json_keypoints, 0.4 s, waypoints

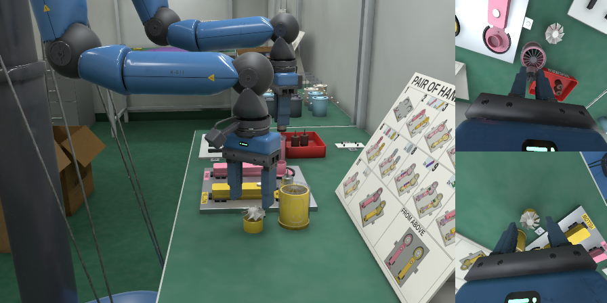R 447 -256 867, 0 1 -100, -86 51 0, 58. L 519 103 923, 0 1 -100, -24 97 1, 22. Base. Camera 462 -999 1201, -7 95 -31, 100 7 -2
{"right": {"points": [447.7, -256.7, 987.5, 481.0, -276.0, 867.3, 413.8, -236.1, 867.7]}, "left": {"points": [519.3, 101.8, 1042.5, 514.0, 123.5, 922.7, 524.0, 82.4, 922.3]}, "base": [0.0, 0.0, 0.000]}

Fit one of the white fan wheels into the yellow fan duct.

{"right": {"points": [447.6, -256.2, 983.5, 481.1, -275.9, 863.4, 413.7, -236.2, 863.6]}, "left": {"points": [510.6, 12.7, 1022.5, 506.9, 27.9, 902.4, 513.6, -3.7, 902.6]}, "base": [-0.1, -0.2, 0.000]}
